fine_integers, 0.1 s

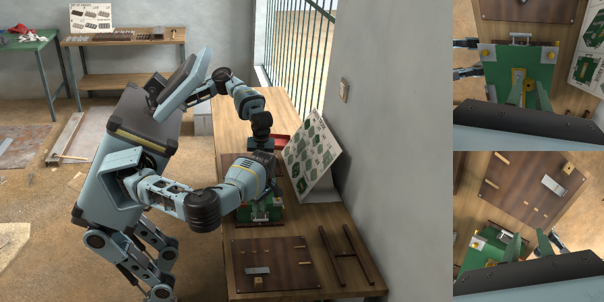R 487 -235 172, -1 0 -100, -66 -76 0, 32. L 517 83 162, 1 0 -100, 99 -13 1, 24. Base. Camera 352 -1317 1089, 1 85 -52, 100 -2 0
48682,-23502,17226,29427,-10988,-157,3249,51732,8338,16243,23581,20684,184,2421,0,0,0

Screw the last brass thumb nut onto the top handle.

48674,-23506,17213,29424,-10989,-150,3249,49565,8029,16943,24236,19983,67,1929,-19,11,-1
